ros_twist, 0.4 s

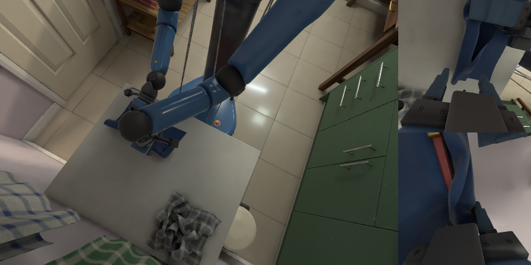R 508 -150 828, 97 -1 -25, 25 0 97, 43. L 515 -28 878, -8 0 -100, -100 0 8, 66. Base. Camera 605 140 1521, -30 -6 -95, -45 89 8

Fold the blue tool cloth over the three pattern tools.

right_twist: {linear: {x: 0.000, y: 0.000, z: 0.000}, angular: {x: 0.00, y: 0.00, z: 0.00}}
right_gripper: {position: 0.037}
left_twist: {linear: {x: 0.012, y: -0.036, z: -0.056}, angular: {x: 0.01, y: 0.33, z: 0.00}}
left_gripper: {position: 0.066}
cmd_vel: {linear: {x: 0.000, y: 0.000}, angular: {z: 0.000}}
